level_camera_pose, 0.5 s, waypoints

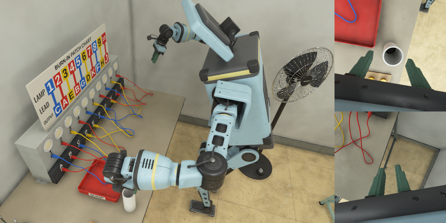R -49 813 1420, -35 93 -10, -29 -1 96, 22. L -120 864 501, 7 98 20, 96 -1 -28, 70. Base. Camera 1016, 3 67 74, 100 -5 0
R488703605465593490471499596022 L470716375507598520596499472070 B500500500

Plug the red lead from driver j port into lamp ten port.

R515702626478596484440500580022 L470716376507598520596499472070
